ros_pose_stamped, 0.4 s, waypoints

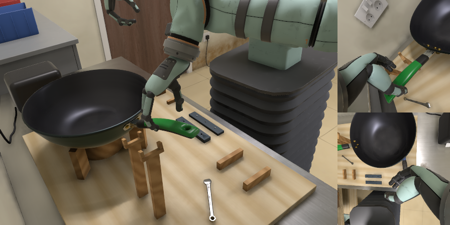R 367 -212 1169, -42 78 -46, 44 -27 -86, 19, tips 13 24 104, 18 55 105, 4 55 105. L 536 106 1072, -10 4 -99, -99 2 10, 54, tips 12 -6 105, 18 -72 106, 3 -72 106. Base. Camera 831 484 1397, -52 -65 -56, -75 66 -7
right_pose: {position: {x: 0.3671, y: -0.2119, z: 1.1687}, orientation: {x: -0.796, y: -0.313, z: 0.059, w: 0.515}}
right_gripper: {position: 0.0187}
right_thumb: {thumb_x: 0.0127, thumb_y: 0.0236, thumb_z: 0.1040}
right_index: {index_x: 0.0180, index_y: 0.0546, index_z: 0.1052}
right_middle: {middle_x: 0.0036, middle_y: 0.0552, middle_z: 0.1051}
left_pose: {position: {x: 0.5358, y: 0.1061, z: 1.0716}, orientation: {x: 0.698, y: -0.714, z: -0.050, w: 0.021}}
left_gripper: {position: 0.0535}
left_thumb: {thumb_x: 0.0125, thumb_y: -0.0061, thumb_z: 0.1046}
left_index: {index_x: 0.0175, index_y: -0.0721, index_z: 0.1056}
left_middle: {middle_x: 0.0032, middle_y: -0.0724, middle_z: 0.1056}
base: {forward: 0.0000, left: 0.0000, turn_left: 0.000}

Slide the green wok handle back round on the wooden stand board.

right_pose: {position: {x: 0.3669, y: -0.2117, z: 1.1686}, orientation: {x: -0.796, y: -0.314, z: 0.058, w: 0.515}}
right_gripper: {position: 0.0191}
right_thumb: {thumb_x: 0.0128, thumb_y: 0.0233, thumb_z: 0.1041}
right_index: {index_x: 0.0180, index_y: 0.0547, index_z: 0.1052}
right_middle: {middle_x: 0.0036, middle_y: 0.0557, middle_z: 0.1051}
left_pose: {position: {x: 0.5381, y: 0.1054, z: 1.0954}, orientation: {x: 0.698, y: -0.714, z: -0.050, w: 0.021}}
left_gripper: {position: 0.0534}
left_thumb: {thumb_x: 0.0127, thumb_y: -0.0059, thumb_z: 0.1051}
left_index: {index_x: 0.0175, index_y: -0.0723, index_z: 0.1056}
left_middle: {middle_x: 0.0033, middle_y: -0.0726, middle_z: 0.1056}
base: {forward: 0.0009, left: 0.0002, turn_left: 0.001}
